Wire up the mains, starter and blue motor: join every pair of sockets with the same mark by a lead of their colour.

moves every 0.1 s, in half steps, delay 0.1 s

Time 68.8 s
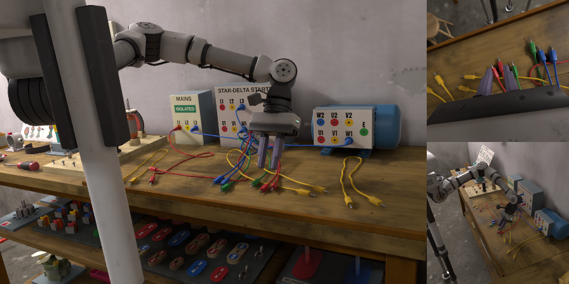C515 R522575445472587458417500556024e456494488

hold
hold
R499514504500500500494
R495528507
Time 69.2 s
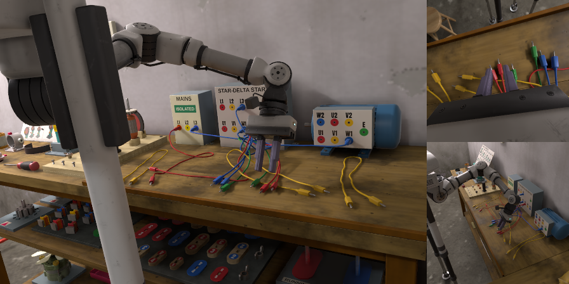C515 R521576445474587458415500553024e453495489

R495534505
R496530503
R498524500
R500516500
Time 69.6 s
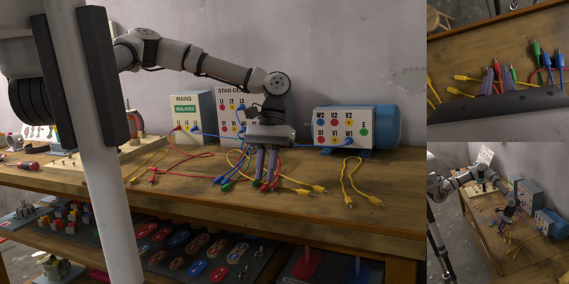C515 R520582445474587457415500552018e453498490

R498508502
R497508505
R497510505500498500500
R500508500
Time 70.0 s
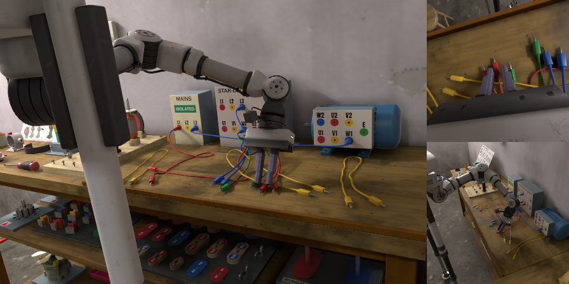C515 R519584446474586457415500552018e453499490

R500506500
R500508500
hold
hold
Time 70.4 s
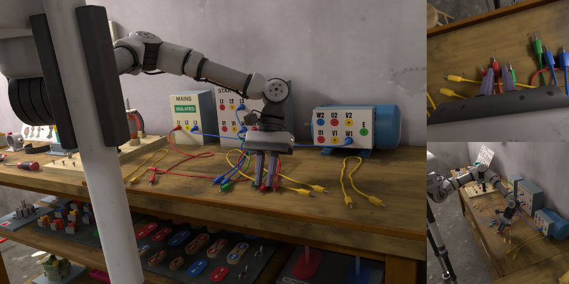C515 R519586446474586457414500552018e453500490

hold
R500500500500500500482
hold
hold
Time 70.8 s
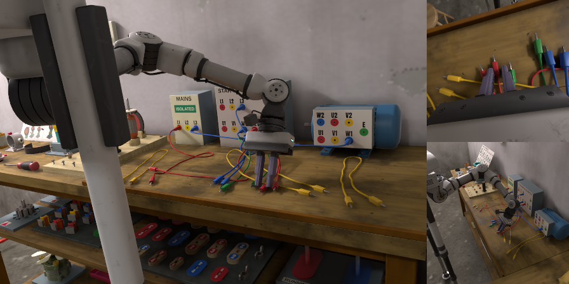C515 R519586446474586457414500552018e453500490

hold
hold
hold
R500492500500504500500
R500476500500510500500
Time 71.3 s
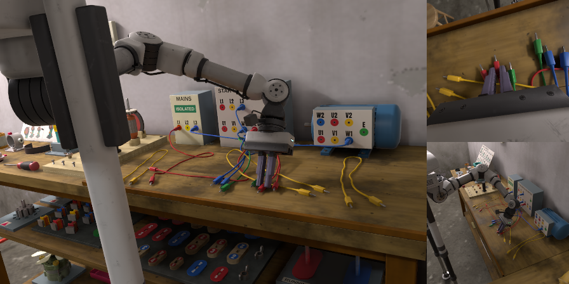C515 R519586446474586457415500552010e453500490

R500464500500516500500
R500460500500522500500
R500462498500528500500
R500464498500530500500
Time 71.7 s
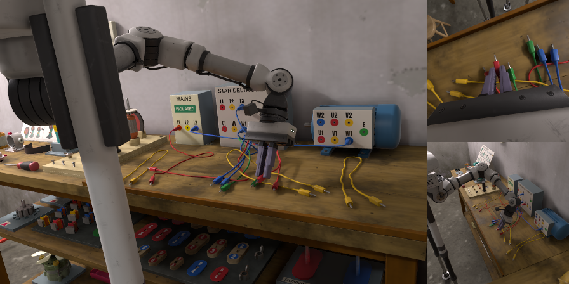C515 R519578446468587462424500565010e455496488

R500474500500524500500
R500486500
hold
hold
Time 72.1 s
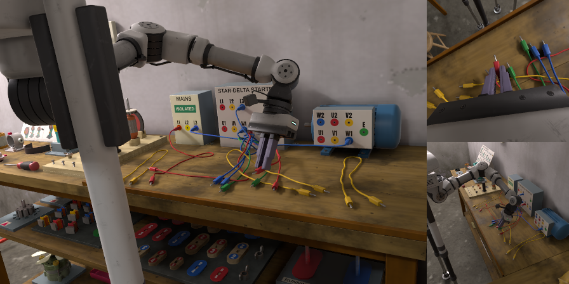C515 R519574446464587465431500572010e457495487

hold
R495488515500518500500
R488476533500536500500
R483468548500550500500
R479468557500558502500
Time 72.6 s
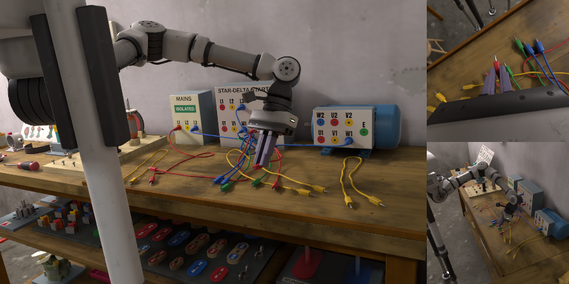C515 R518572449460587470440500580010e458494487

R476468564500564502500
R476468570500568502500
R473472575500570500500
R471474575500570500500
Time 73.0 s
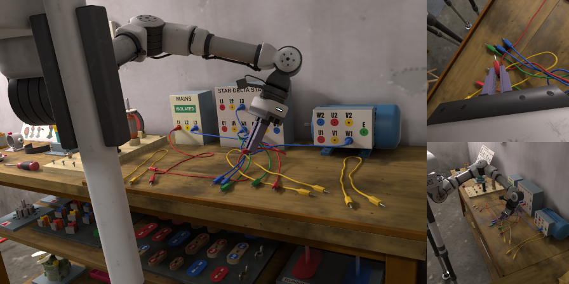C515 R514566462451586489479500598010e457490486

R471476575500570500500
R471478577502570502500
R469480580502568502500
R469480578500568500500
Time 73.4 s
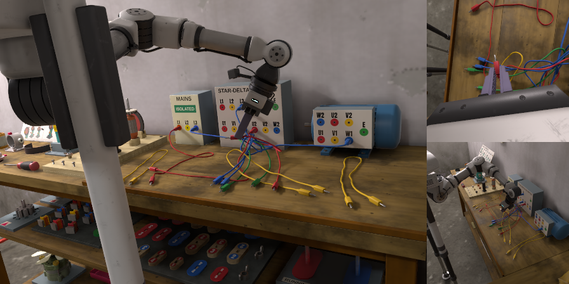C515 R508561477452587514529500596010e451485487

R469482580500570500500
R469484580500570500500
R469488580500570502500e416496507
R471490577500568502500e406514511
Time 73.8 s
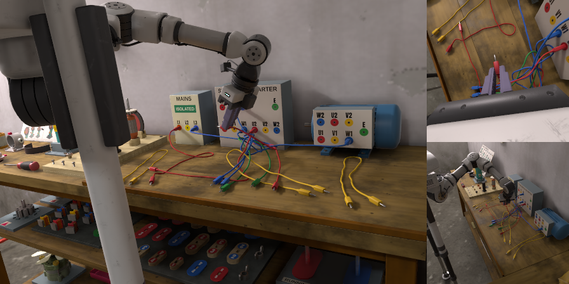C515 R502557494464586536570500571010e437480488

R473496577500568500500e398534513
R475498577500570500500e393538508
R477506576500570500500e398532499
R479512576500570500500e406524491
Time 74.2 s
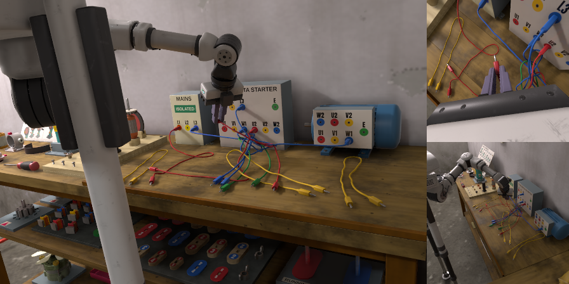C515 R496556509485586548596500529010e417485490

R482524573502570500500
R486534570502568500500
R492546563500564502500
R497552554500558502500
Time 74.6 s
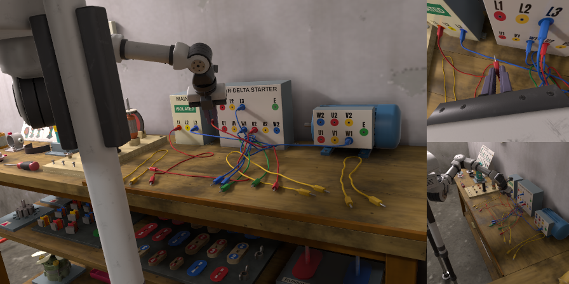C515 R493561526512586549597500476010e396493487

R502554538500546500500
R505548525500532500500
R505532513500518500500
hold
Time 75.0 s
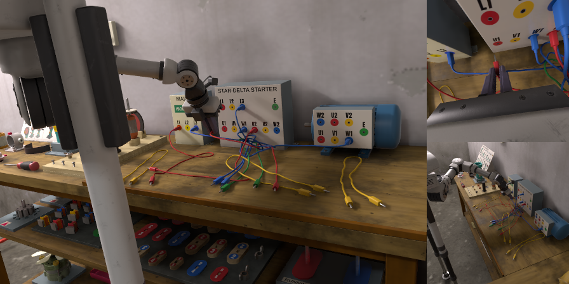C515 R493571533526586543586500449010e393499487

hold
hold
hold
hold
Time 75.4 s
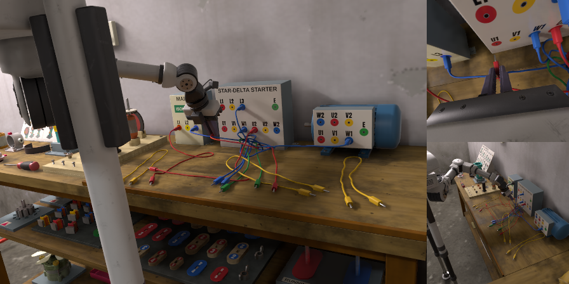C515 R493572533527586543585500447010e392500487

hold
hold
hold
hold
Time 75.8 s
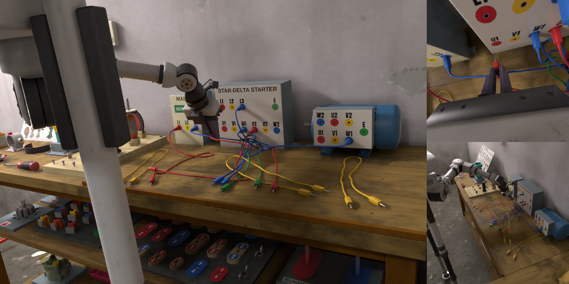C515 R494572533527586543585500447010e393500487

hold
R511498506
R522494510502500500500
R523494512
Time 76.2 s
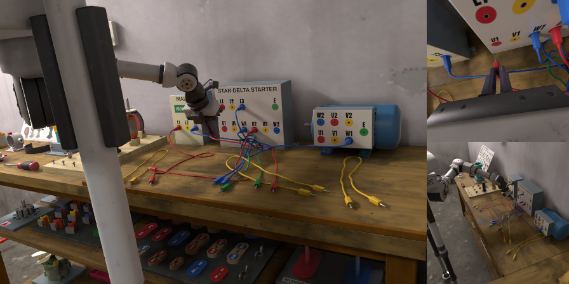C515 R494572534527586543585500448010e393500488

R515496513
R511498512
R508500509
R506500509
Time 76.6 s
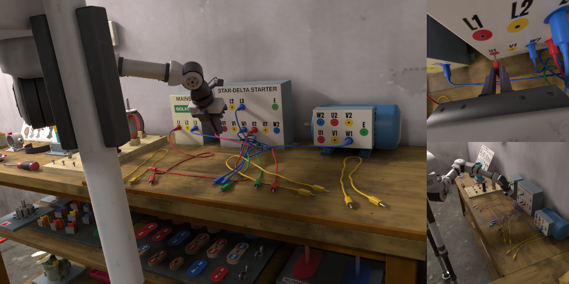C515 R498571536527586544585500447010e397500489

R506500511
R507500515
R509502516
R510502518502500498500
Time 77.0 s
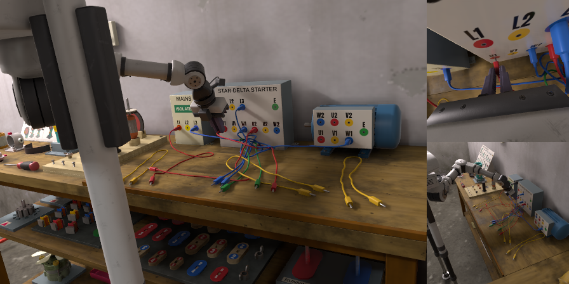C515 R499571538527586544585500447010e399500490

R513502522
R513504524504500497500
R513504526
R516504527
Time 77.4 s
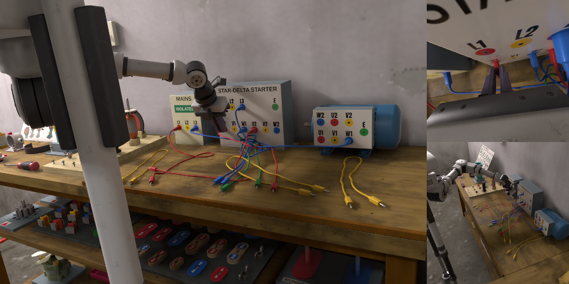C515 R500571540527586543585500447010e400501490

R513504526
R510504518
R504502511504500497500
R504502509
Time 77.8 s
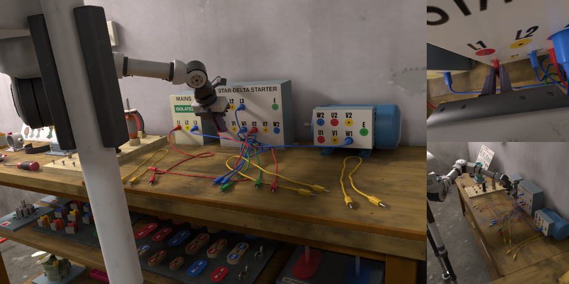C515 R500571540527586543585500447010e400501490

hold
hold
R506502509502500500514
hold
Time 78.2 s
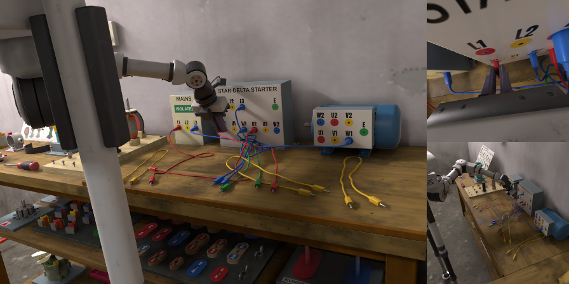C515 R500571540527586543585500447010e400500490

hold
hold
hold
hold
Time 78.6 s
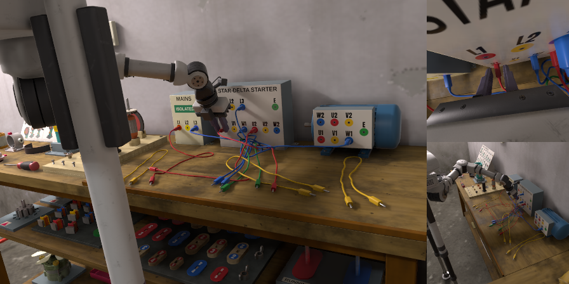C515 R501571541527586544585500447024e400501490

R500496498
R493480487500504500500
R486456472500510500500
R482432453500516500500
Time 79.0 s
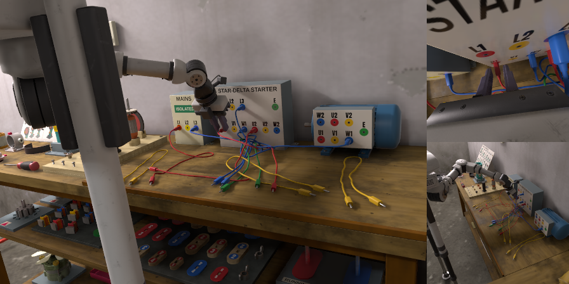C515 R500569539528586544584500446024e399500490

R485422436500522500500e454460473
R493422418498528500500
R503430407498534500508
R519444396498540500500
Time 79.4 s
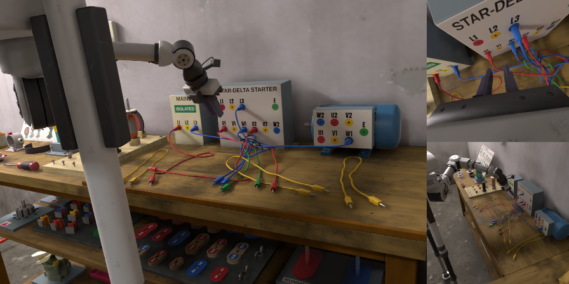C515 R498553525535586538574500433024e390492485

R533462391498542500500
R547484388498544500500
R555500391500544500500
R564514393500544500500
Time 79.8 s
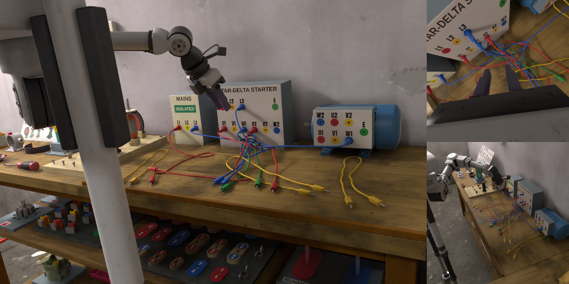C515 R504547503544586526551500414032e388488482

R569524398498542500500
R570532404498540500500
R571538406498540500500
R571540408500540500500
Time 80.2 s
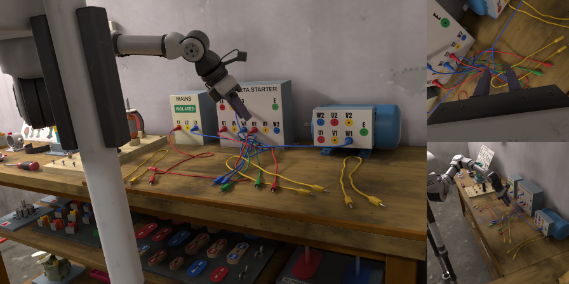C515 R520553480550586510520500402032e402492489

R569542408500540500500
R569542408500538500500
R567542407500538500500
R565544407500538500500
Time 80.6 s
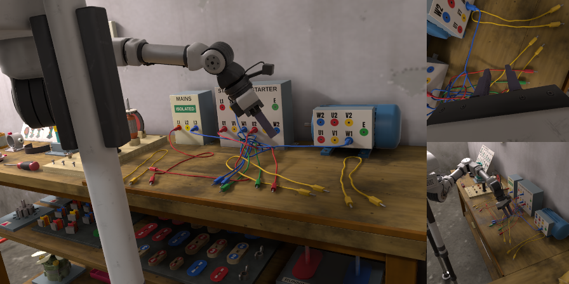C515 R532560464551586498496500400032e415496493

R563546408500538500500
R559550410500536502500
R553550418500534502500
R541544432500528500500
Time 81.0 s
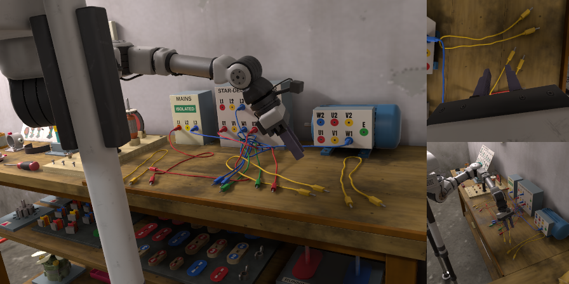C515 R544570445547587485470500405032e434502494

R526534450500520498500
R513518473500510500500
R504506491500504500500
hold
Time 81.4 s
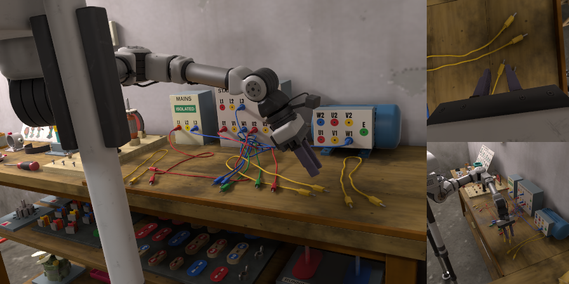C515 R549576436545587479458500409032e446508493

hold
R502512498500496500500
R503526495500494500500
R501534496500494500500
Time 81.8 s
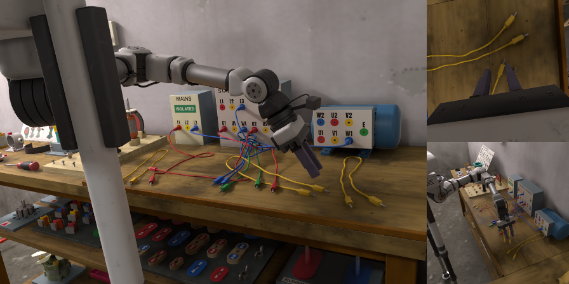C515 R550578436546587480460500408032e447509493

R502532498500496500500
R500528498
R500524500
R500518500
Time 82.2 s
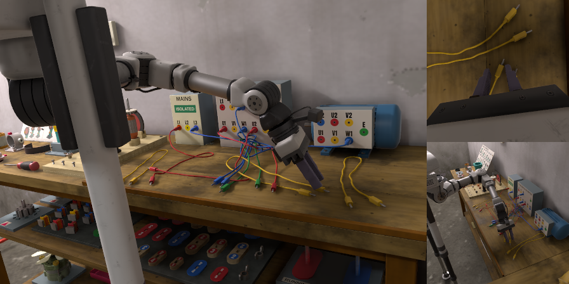C515 R550584436546587481462500408032e448512493

R500512500
R500506500
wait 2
R500502500500498500468
hold
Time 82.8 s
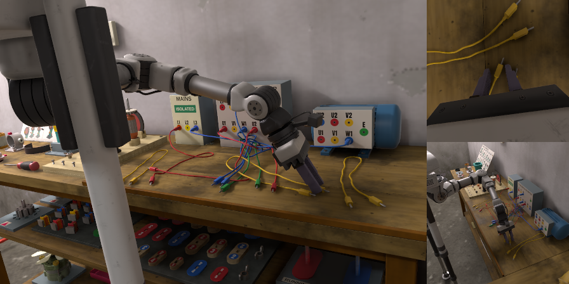C515 R550586436546587481462500408032e448513493

hold
hold
hold
hold
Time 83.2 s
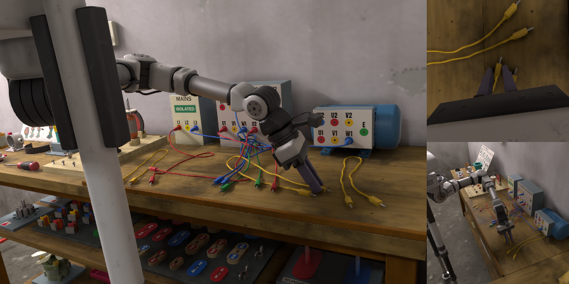C515 R550586435546587481462500407014e448513493

hold
hold
R503492504500498500500
R503478504500492500500
R502464500500484500500
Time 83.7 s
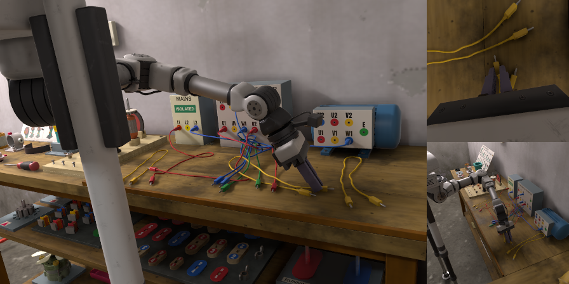C515 R550585436547587481463500407010e448512493

R500458498500476500500e500482500
R500462498500472500500e502486500
R500466502500470500500
R500476500500478500500
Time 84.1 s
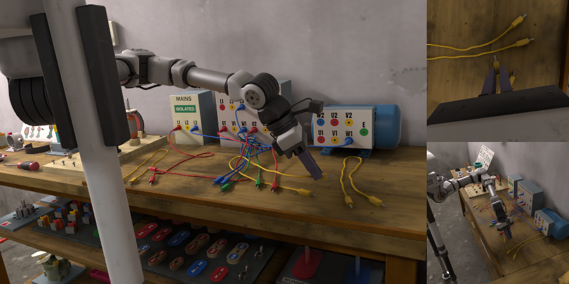C515 R550578436549587488477500403010e448509492

R502484500500488500500
hold
R500500500
hold
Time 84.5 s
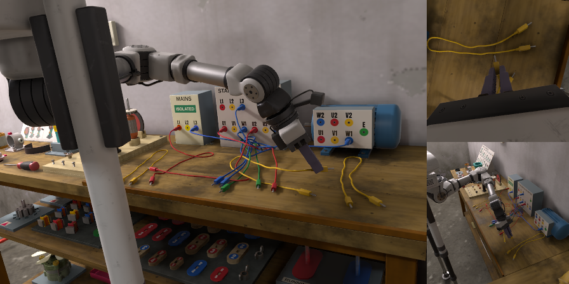C515 R550574436549587494488500401010e449507492

R495492513500494500500
R487472535500484500500
R478456562500472500500
R470450582500464500500
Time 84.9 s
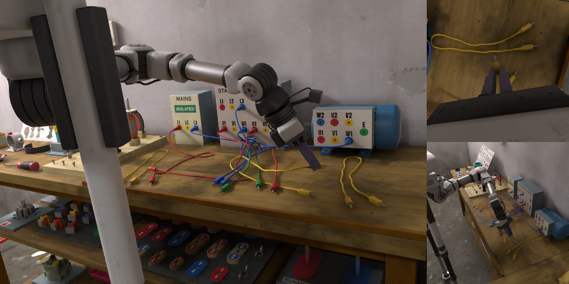C515 R548571440550587497495500400010e444504493

R464454593500460500500
R461460600500458500500
R460466602502458500500
R458470603502458500500e439484500
